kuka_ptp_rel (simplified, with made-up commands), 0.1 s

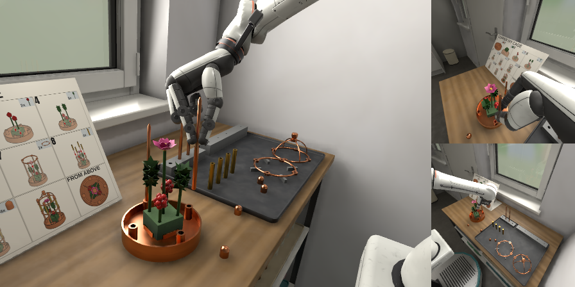R joints 22 14 104 20 84 -87, 541 -3 199, -35 35 -87, 82 56 -10, 0, tips 21 49 177, 24 70 177, 9 64 89, -14 61 80, -31 60 73. Torso joints 466. Base. Camera 228 486 412, 44 -82 -36, -86 -50 11

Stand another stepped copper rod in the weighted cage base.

PTP_REL {A1 -0.49, A2 0.31, A3 0.77, A4 0.75, A5 -1.14, A6 -0.06}
